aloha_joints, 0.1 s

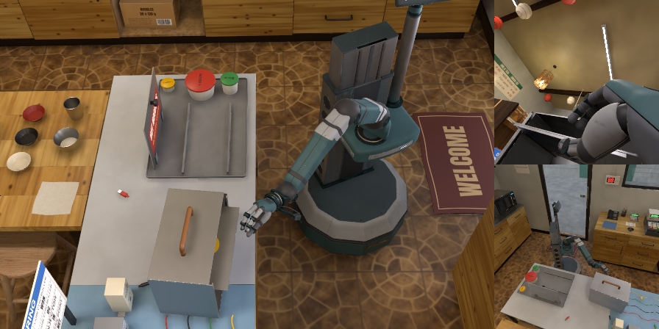R joints 63 40 75 -49 7, 448 -711 184, 51 -83 -22, 2 -25 97, 25, tips 15 27 124, 22 67 125, 4 67 125. Torso joints 339. Base. Camera 1324 -1021 1775, -56 21 -80, 38 92 -3
[1.095, 0.699, 1.314, -0.859, 0.125, 0.26, 0.015, 0.027, 0.124, 0.022, 0.067, 0.125, 0.004, 0.067, 0.125, 0.339, 0.000, 0.000, 0.000]

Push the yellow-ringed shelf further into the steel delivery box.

[1.064, 0.824, 1.126, -0.799, 0.075, 0.26, 0.015, 0.026, 0.124, 0.022, 0.067, 0.125, 0.004, 0.067, 0.125, 0.339, 0.000, 0.000, 0.000]
